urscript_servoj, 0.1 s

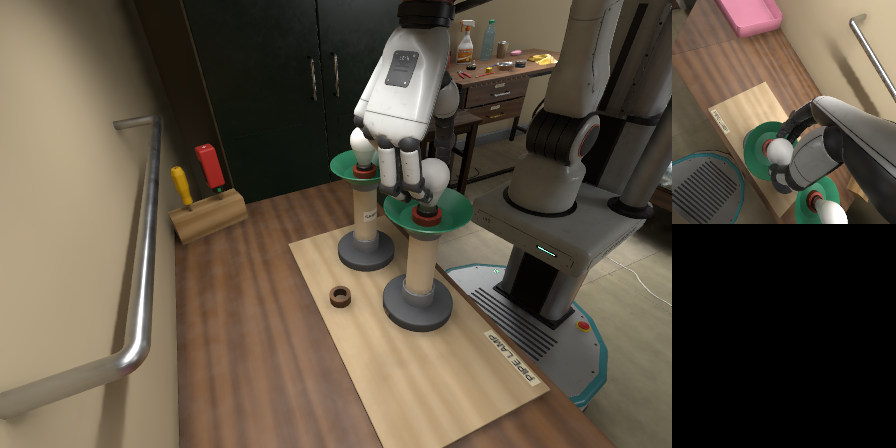R joints -1 3 91 -24 90 -38, 533 38 307, -42 -8 -90, 88 19 -43, 48, tips 21 31 177, 34 101 178, 9 100 178, -14 60 80, -31 59 72. Torso joints 404. Base. Camera 889 346 555, -42 -69 -59, -83 56 -6
servoj([-0.0252, 0.0475, 1.5809, -0.4147, 1.5721, -0.6572])
rq_move(166)
set_thumb([0.021, 0.031, 0.177])
set_index([0.034, 0.101, 0.178])
set_middle([0.009, 0.100, 0.178])
set_ring([-0.014, 0.060, 0.080])
set_little([-0.031, 0.059, 0.072])
set_torso([0.404])
set_base([0.000, 0.000, 0.0000])

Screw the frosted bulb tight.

servoj([-0.0387, 0.0172, 1.6139, -0.5046, 1.5572, -0.2242])
rq_move(194)
set_thumb([0.023, 0.047, 0.174])
set_index([0.033, 0.093, 0.176])
set_middle([0.009, 0.094, 0.176])
set_ring([-0.014, 0.061, 0.079])
set_little([-0.030, 0.059, 0.072])
